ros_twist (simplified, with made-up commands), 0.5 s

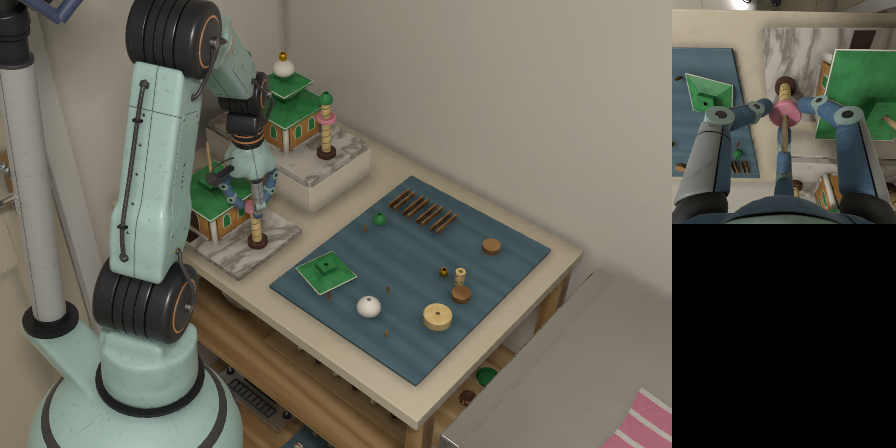R 326 187 119, 0 -1 -100, 43 90 -1, 35, tips 0 -23 146, 23 13 146, -23 13 146. Base. Camera -419 -787 1180, 52 53 -67, 71 -70 0

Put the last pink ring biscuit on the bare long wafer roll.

twist: {linear: {x: 0.000, y: -0.003, z: 0.000}, angular: {x: 0.00, y: 0.00, z: 0.00}}
gripper: {position: 0.040}
thumb: {thumb_x: 0.000, thumb_y: -0.012, thumb_z: 0.000}
index: {index_x: 0.013, index_y: 0.007, index_z: 0.002}
middle: {middle_x: -0.011, middle_y: 0.006, middle_z: 0.002}
cmd_vel: {linear: {x: 0.000, y: 0.000}, angular: {z: 0.000}}
